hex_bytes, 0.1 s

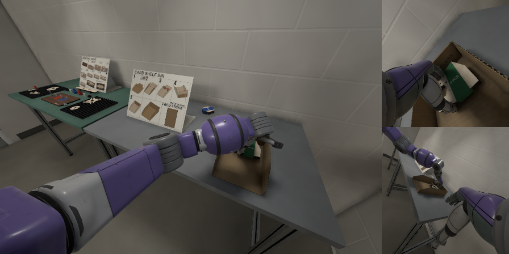R 458 295 28, -12 94 33, -31 -35 89, 96, tips 15 -12 123, 22 106 124, 4 107 126, -12 107 122. L 234 416 423, -17 98 11, -48 2 -88, 78, tips 15 -4 124, 21 -96 125, 4 -96 125, -13 -90 122. Base. Head 26 36. Camera 1302, 0 59 81, 100 0 0

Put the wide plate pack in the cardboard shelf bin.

80080080080080080000080080080080080080080080080080080080080A7F781F80080080057B800800800800800800800800800800800800800800800800800
